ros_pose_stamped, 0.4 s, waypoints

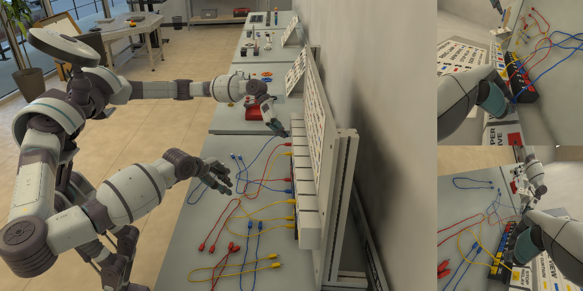R 686 -203 1081, 64 4 -77, 1 100 6, 8, tips 21 38 153, 23 79 155, 8 54 93. L 889 278 1039, 63 -4 -78, -2 100 -8, 1, tips 21 -43 153, 24 -73 155, 8 -56 78. Base. Camera 837 -1181 1830, -15 85 -50, 99 14 -6
right_pose: {position: {x: 0.6865, y: -0.2035, z: 1.0812}, orientation: {x: 0.014, y: 0.939, z: 0.024, w: 0.342}}
right_gripper: {position: 0.0081}
right_thumb: {thumb_x: 0.0210, thumb_y: 0.0378, thumb_z: 0.1535}
right_index: {index_x: 0.0232, index_y: 0.0787, index_z: 0.1551}
right_middle: {middle_x: 0.0084, middle_y: 0.0539, middle_z: 0.0931}
left_pose: {position: {x: 0.8892, y: 0.2775, z: 1.0386}, orientation: {x: -0.024, y: 0.942, z: -0.031, w: 0.332}}
left_gripper: {position: 0.0014}
left_thumb: {thumb_x: 0.0213, thumb_y: -0.0428, thumb_z: 0.1530}
left_index: {index_x: 0.0239, index_y: -0.0728, index_z: 0.1551}
left_middle: {middle_x: 0.0085, middle_y: -0.0562, middle_z: 0.0784}
base: {forward: 0.0000, left: 0.0000, turn_left: 0.000}

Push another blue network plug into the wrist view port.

right_pose: {position: {x: 0.6863, y: -0.2033, z: 1.0813}, orientation: {x: 0.014, y: 0.939, z: 0.024, w: 0.342}}
right_gripper: {position: 0.0086}
right_thumb: {thumb_x: 0.0211, thumb_y: 0.0376, thumb_z: 0.1535}
right_index: {index_x: 0.0234, index_y: 0.0786, index_z: 0.1550}
right_middle: {middle_x: 0.0083, middle_y: 0.0542, middle_z: 0.0927}
left_pose: {position: {x: 0.8928, y: 0.2776, z: 1.0383}, orientation: {x: -0.024, y: 0.942, z: -0.031, w: 0.333}}
left_gripper: {position: 0.0000}
left_thumb: {thumb_x: 0.0234, thumb_y: -0.0529, thumb_z: 0.1500}
left_index: {index_x: 0.0251, index_y: -0.0628, index_z: 0.1519}
left_middle: {middle_x: 0.0085, middle_y: -0.0563, middle_z: 0.0784}
